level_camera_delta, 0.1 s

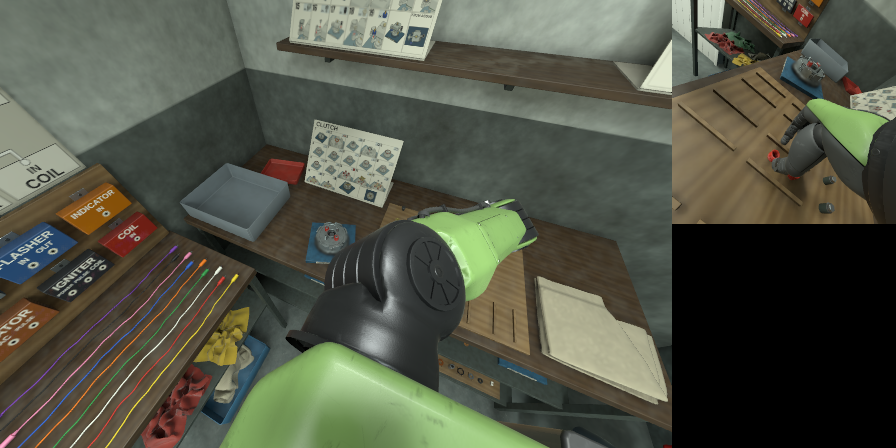R 343 736 414, -1 100 -2, -97 -1 24, 14, tips 15 26 125, 15 67 125, 6 44 74, -10 40 66. Base. Head -66 52. Camera 787, 0 79 61, 100 0 0

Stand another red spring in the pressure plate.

R500504499501502500499t500500500i500500500m500500500r500500500 B500500500
